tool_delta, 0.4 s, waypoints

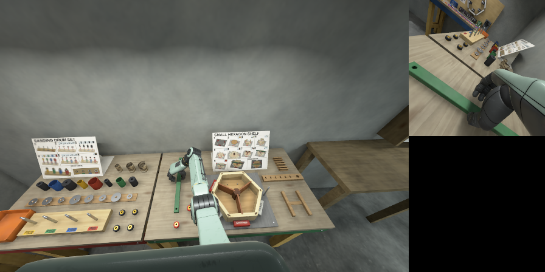R -181 854 506, 0 100 0, -100 0 -6, 40, tips 20 28 148, 30 86 150, 8 87 149, -13 49 79. Base. Head 86 42. Camera 902, 0 67 74, 100 0 0

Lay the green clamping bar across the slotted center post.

R500501500500499500499t499499500i500499501m500499501r500500500 B500500500 E500500
